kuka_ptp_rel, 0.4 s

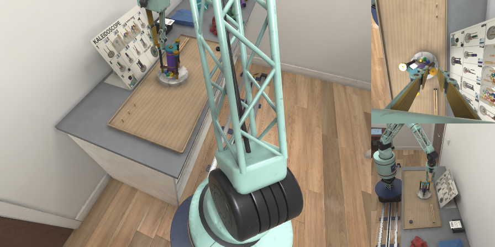R joints 18 35 95 0 50 -128, 794 -242 224, 0 0 -100, 94 35 0, 33. Torso joints 80. Base. Camera 37 166 718, 46 -35 -82, -61 -79 0

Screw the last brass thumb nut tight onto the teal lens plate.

PTP_REL {A1 -0.01, A2 -0.02, A3 -0.04, A4 0.01, A5 0.11, A6 -15.75}
GRIP(17.1)
